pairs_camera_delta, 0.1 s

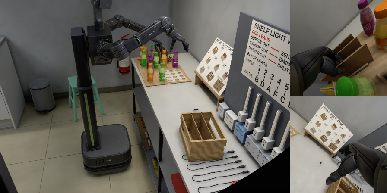R 204 -287 1522, 1 85 53, 98 -12 18, 81, tips 13 -10 103, 18 89 104, 3 90 105, -11 90 102, -24 88 86. L 127 -463 2428, 1 85 52, -98 12 -18, 15, tips 13 -26 105, 20 -53 105, 6 -53 105, -9 -34 56, -18 -32 50. Base. Camera 1806, -1 -85 -52

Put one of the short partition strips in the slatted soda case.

R: position x=+0 y=+0 z=+0 | L: position x=+0 y=+4 z=+2 rotation rx=+0.1 ry=+0.1 rz=-0.1 grip=-1 thumb thumb_x=+0 thumb_y=+0 thumb_z=+0 index index_x=+0 index_y=+0 index_z=+0 middle middle_x=+0 middle_y=+0 middle_z=+0 ring ring_x=+0 ring_y=+0 ring_z=+0 little little_x=+1 little_y=+0 little_z=+0 | base forward=+0 left=+0 turn_left=+0.0
